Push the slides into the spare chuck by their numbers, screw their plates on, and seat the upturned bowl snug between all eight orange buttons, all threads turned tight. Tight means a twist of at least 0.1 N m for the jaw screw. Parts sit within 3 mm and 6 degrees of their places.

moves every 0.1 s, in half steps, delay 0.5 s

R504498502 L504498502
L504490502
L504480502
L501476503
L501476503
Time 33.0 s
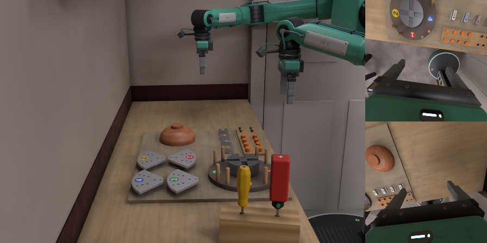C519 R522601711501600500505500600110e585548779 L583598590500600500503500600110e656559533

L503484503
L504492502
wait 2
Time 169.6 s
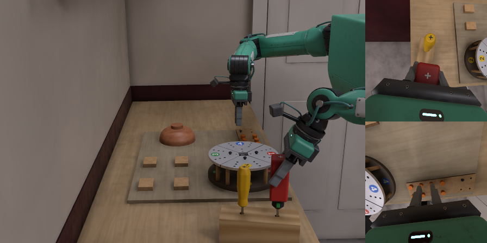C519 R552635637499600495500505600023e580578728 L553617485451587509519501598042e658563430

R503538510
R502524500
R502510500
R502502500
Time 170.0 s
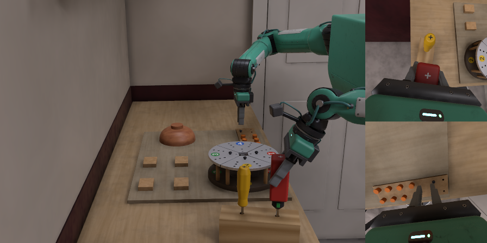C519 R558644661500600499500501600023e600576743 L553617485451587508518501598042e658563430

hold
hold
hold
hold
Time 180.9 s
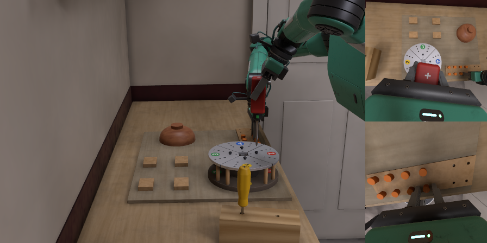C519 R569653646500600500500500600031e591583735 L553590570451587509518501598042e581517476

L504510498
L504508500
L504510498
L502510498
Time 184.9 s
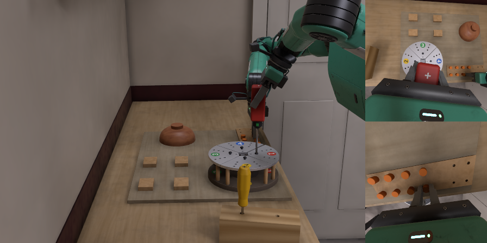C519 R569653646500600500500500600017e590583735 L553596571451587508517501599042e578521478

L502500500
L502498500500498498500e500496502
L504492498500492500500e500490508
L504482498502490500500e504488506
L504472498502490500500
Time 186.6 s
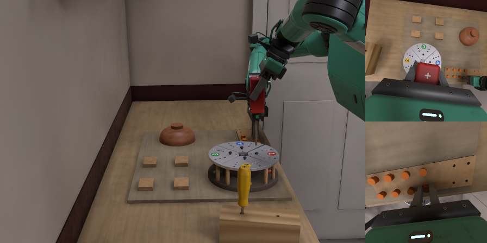C519 R569653646500600500500500600017e591583735 L552589572451587505510500599042e579516480

Le498504498
hold
hold
hold
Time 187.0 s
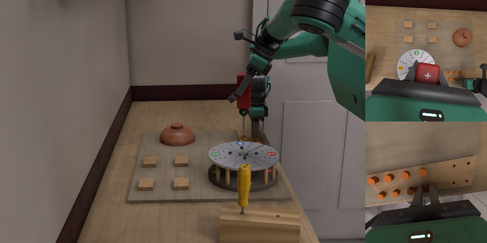C519 R569653646501600500500500600017e590583735 L543589580452587508517501599042e574518486

hold
hold
L506506500
L506516502
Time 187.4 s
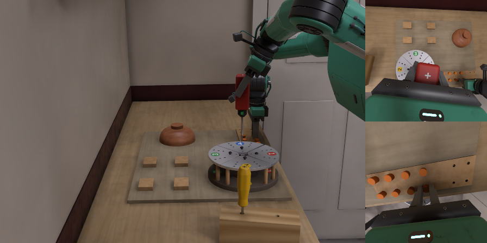C519 R569653646500600500500500600017e591583735 L542590581452587508518501598042e574518487

L504516502
L504510500
L504508498
L504510498
L504510498e498502500
L504508498
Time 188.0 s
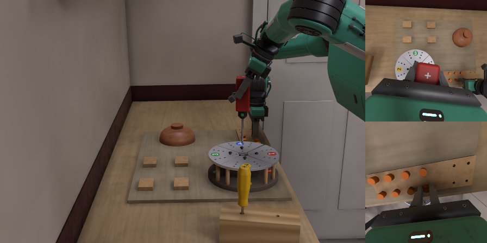C519 R569653646500600500500500600017e591583735 L543592581452587508518501598042e573519487

L504510498
hold
hold
L502510498
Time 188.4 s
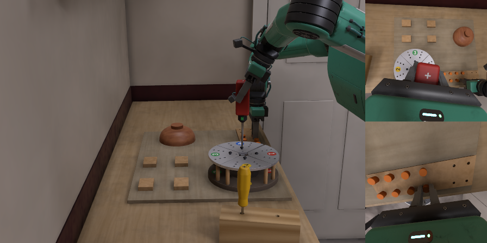C519 R569653646500600500500500600017e591583735 L543595581452587508518501598042e572521488

hold
L502510498
hold
L502510498502500498500
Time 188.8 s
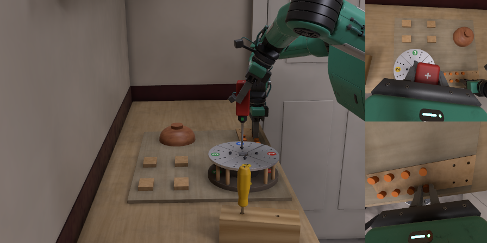C519 R569653646500600500500500600017e590583735 L543595581451587508518501598042e572520488

hold
L504510498
L504510498
hold
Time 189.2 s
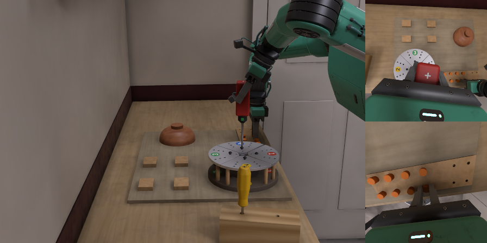C519 R569653646500600500500500600017e590583735 L543595581451587508518501598042e572520488

hold
hold
L502510498
hold
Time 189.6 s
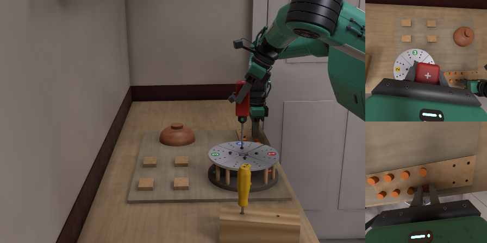C519 R569653646500600500500500600017e590583735 L543595581451587508518501598042e572520488

hold
L504510498
hold
hold
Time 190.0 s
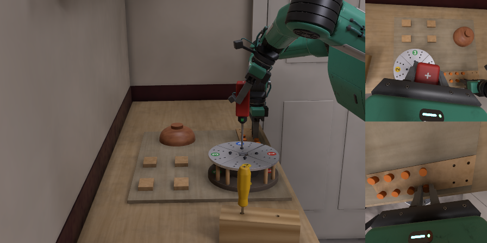C519 R569653646500600500500500600017e590583735 L543595581451587508518501598042e572520488

hold
hold
hold
hold
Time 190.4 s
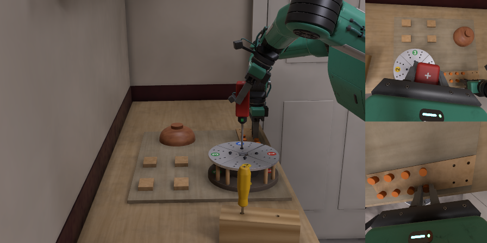C519 R569653646500600500500500600017e590583735 L543596581451587508518501598042e572521488

L502508498
hold
L504508500
hold
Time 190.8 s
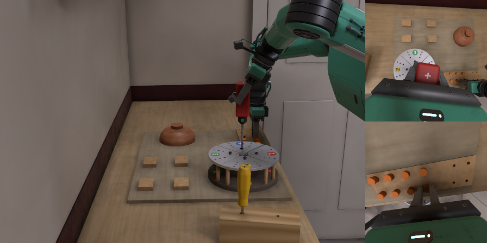C519 R569653646500600500500500600017e590583735 L543596581451587508518501598042e572521488

hold
hold
L504510498
hold
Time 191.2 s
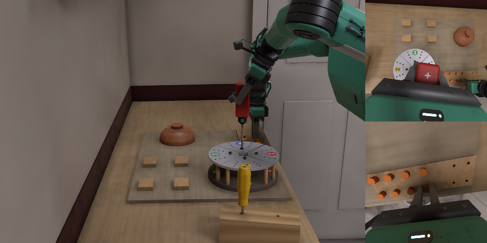C519 R569653646500600500500500600017e590583735 L543596581451587508517500598042e572521488

hold
hold
hold
hold
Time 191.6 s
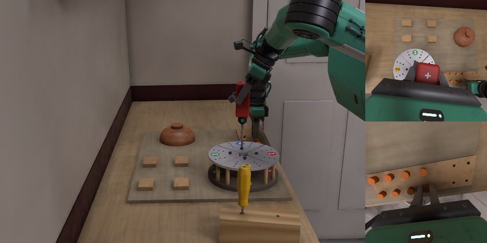C519 R569653646500600500500500600017e590583735 L543596581451587508517501599042e572521488

hold
L502506500
L502502500
L502498500500498498500
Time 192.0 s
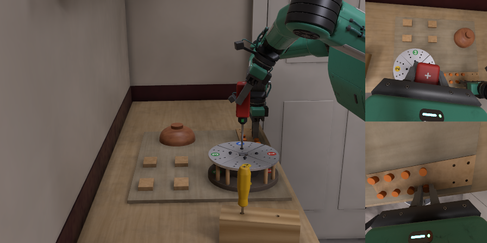C519 R569653646500600500500500600017e590583735 L543596581450586507515500599042e572521488

L504494498500492498500
L504484498500490500500
L504472498500492500500
R504498500500500502500 L504478498500494500500
hold
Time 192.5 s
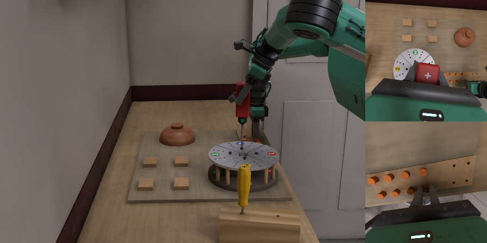C519 R569653646500600500500500600017e590583735 L543596581451587507516500599042e572521488

R502500498
hold
L502494496
L500478494500502500500
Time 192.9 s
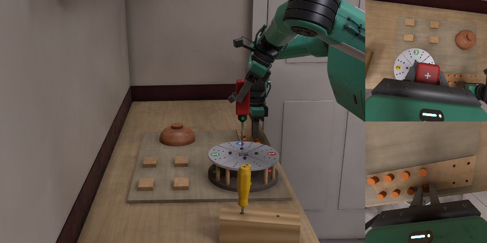C519 R569653646500600500500500600017e591583735 L543593581451587504510501600042e572519490

L491464488500506500500
L472472467502510500500e524500459
L455488450502512500500
L457500452500510500500
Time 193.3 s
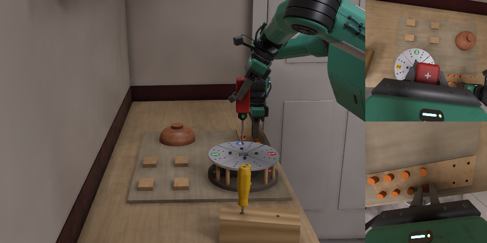C519 R569653646500600500500500600017e591583735 L543593581451587504508501600042e572519490

L470506468500506502500
L489508487
L500506496
hold
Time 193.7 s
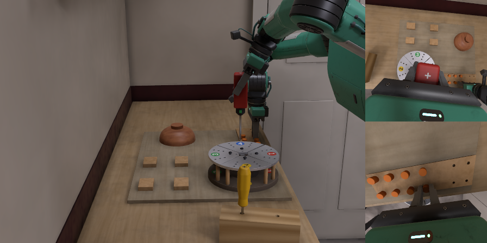C519 R569653646500600500500500600017e591583735 L539588578452587506513500599042e575518485

hold
hold
hold
hold
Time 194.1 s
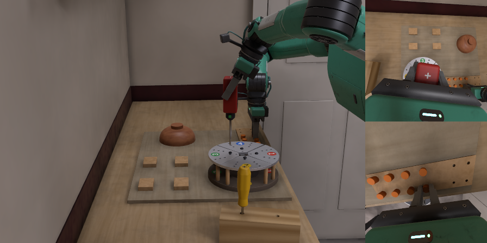C519 R569653646500600500500500600017e591583735 L532589571451587509518500598042e578522477

hold
L506506500
L506516500
L506516498
L504510498
L504508498
L504510500
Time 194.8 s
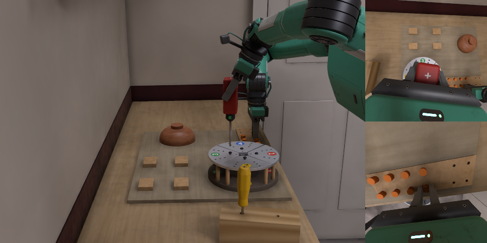C519 R569653646500600500500500600017e591583735 L532590571451587509518500598042e578522477

L504510500
L504510498500500498500
hold
hold
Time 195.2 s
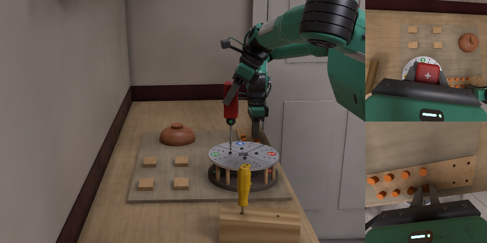C519 R569653646500600500500500600017e591583735 L533593571451587509518500598042e577524477

hold
L502510498
hold
L504510498
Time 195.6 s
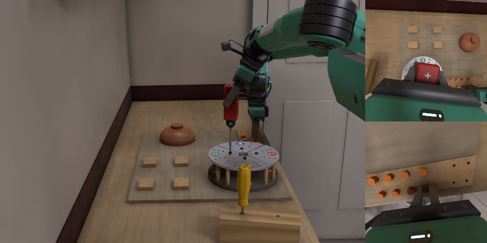C519 R569653646500600500500500600017e591583735 L533595571451587508518501598042e576525477

hold
L504510498
hold
hold
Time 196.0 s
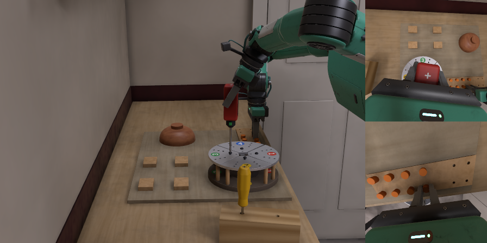C519 R569653646500600500500500600017e591583735 L532595571451587509518500598042e576525477

L504510498
hold
hold
hold
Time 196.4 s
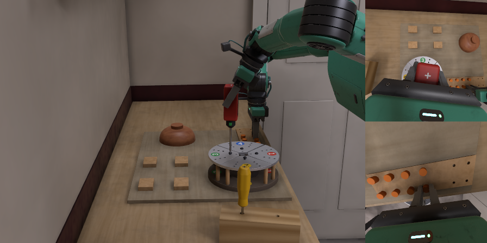C519 R569653646500600500500500600017e591583735 L532595571451587509518500598042e576525477

L504510498
hold
hold
hold
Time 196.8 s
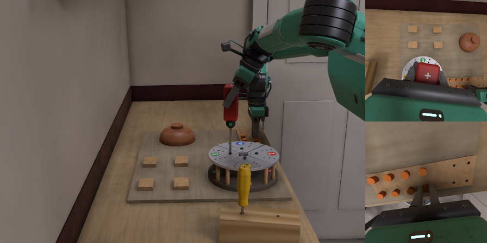C519 R569653646500600500500500600017e591583735 L533595571451587509518500598042e576525477

hold
hold
L504510498
hold
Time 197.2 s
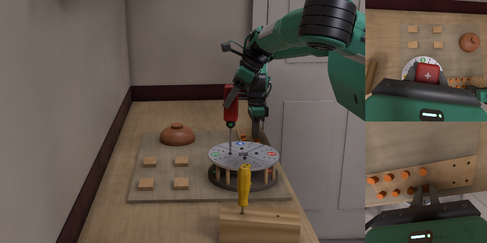C519 R569653646500600500500500600017e591583735 L533596571451587509518500598042e576525477

hold
hold
hold
hold
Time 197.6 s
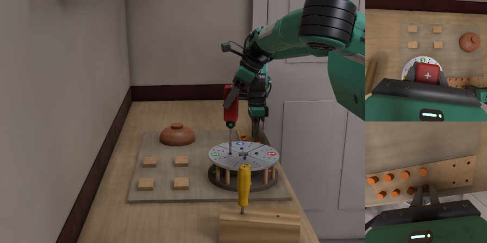C519 R569653646500600500500500600017e591583735 L533596571451587509518500598042e576525477

L502508498
hold
hold
hold
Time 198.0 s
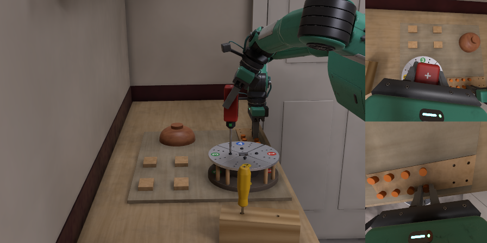C519 R569653646500600500500500600017e591583735 L533596571451587509518500598042e576525477

L504510498500502498500
hold
hold
hold
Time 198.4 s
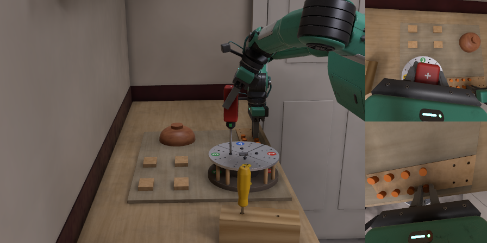C519 R569653646500600500500500600017e591583735 L533596571451587508517500598042e576525477

hold
hold
hold
L502506500
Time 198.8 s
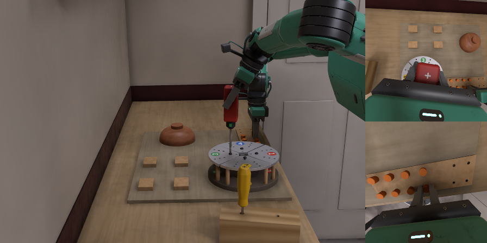C519 R569653646500600500500500600017e591583735 L533596571451587508517500599042e576525477

L502502500500504498500
L502498498500498498500e500494506
L504494498500492498500
L504484498500490500500
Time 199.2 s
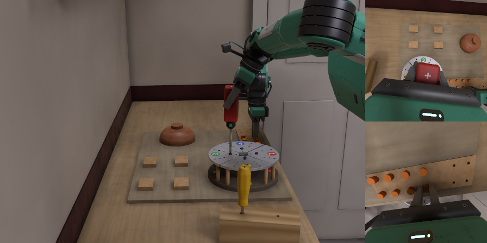C519 R569653646500600500500500600017e591583735 L533596570451587508516500599042e576525478

L504472498500490500500
L504478498
hold
hold
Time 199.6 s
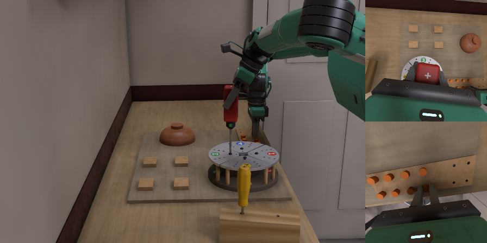C519 R569653646500600500500500600017e591583735 L532596571451587508516500599042e576525478

L506480494500502500500
L513464487500504500500
L534468468500510500500
L550486453500514500500e543502440
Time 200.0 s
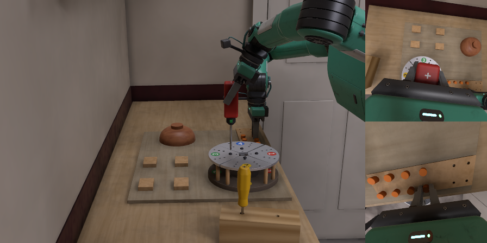C519 R569653646500600500500500600017e591583735 L533593570451587504509500600042e576522479

L544498456500510500500e537506448
L530508468500506500500e524510467
L515510485
L506506496
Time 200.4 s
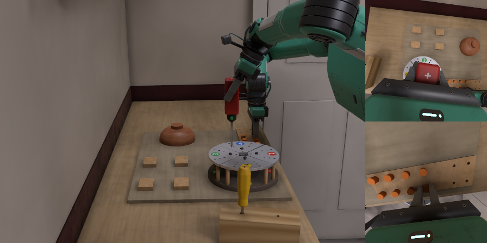C519 R569653646500600500500500600017e591583735 L533589569451587505510500599042e578521477

hold
hold
hold
hold
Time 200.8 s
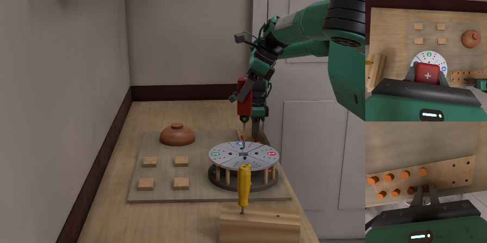C519 R569653646500600500500500600017e591583735 L542588561452587509518500598042e586522467

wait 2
L504508500
L506518502
L504516500
L504512500
L504510498
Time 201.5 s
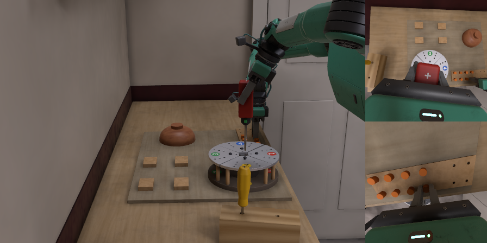C519 R569653646500600500500500600017e591583735 L542590560452587509518500598042e586523466

L504510498
L504510498
L504508500
L502508500
